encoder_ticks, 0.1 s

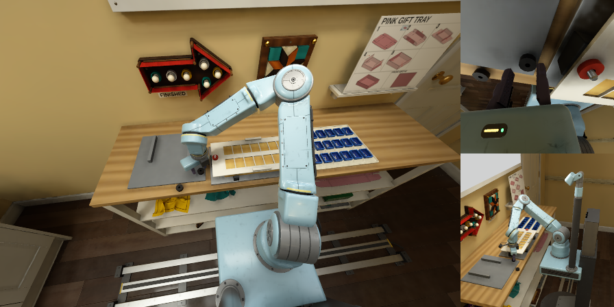R joints 15 55 79 125 -86 74 -128, 380 244 46, 0 0 -100, 45 -89 0, 40. Torso joints 495. Base. Camera 13 175 614, 59 -8 -80, -13 -99 0
2221,2677,2942,3467,1074,2891,592,40,495,0,0,2048

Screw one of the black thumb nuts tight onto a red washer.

2211,2691,2918,3477,1051,2872,610,40,495,0,0,2048
